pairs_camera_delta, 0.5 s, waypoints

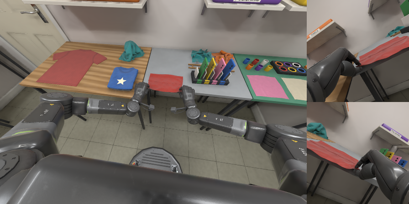R 182 -76 691, -10 -24 97, 9 -97 -23, 0, tips 15 37 124, 16 54 126, 7 43 75, -10 40 66, -22 39 59. L -37 -99 708, 28 -20 94, -9 97 23, 0, tips 16 -39 125, 17 -54 126, 7 -45 63, -10 -43 56, -22 -42 51. Base. Head 8 54. Camera 556, -1 -53 -85

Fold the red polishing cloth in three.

R: position x=+0 y=+2 z=+0 grip=+1 thumb thumb_x=+0 thumb_y=+9 thumb_z=+0 index index_x=+1 index_y=-3 index_z=+0 middle middle_x=+0 middle_y=+0 middle_z=-2 ring ring_x=+0 ring_y=-1 ring_z=+0 little little_x=+0 little_y=+0 little_z=+0 | L: position x=+0 y=+0 z=+1 rotation rx=-0.1 ry=+0.0 rz=+0.0 thumb thumb_x=+1 thumb_y=-13 thumb_z=-5 index index_x=+2 index_y=+15 index_z=-6 middle middle_x=+0 middle_y=+1 middle_z=+1 ring ring_x=+0 ring_y=+0 ring_z=+0 little little_x=+0 little_y=+0 little_z=+0 | base forward=+1 left=+0 turn_left=+0.0 | head pan=+0.0 tilt=-0.1
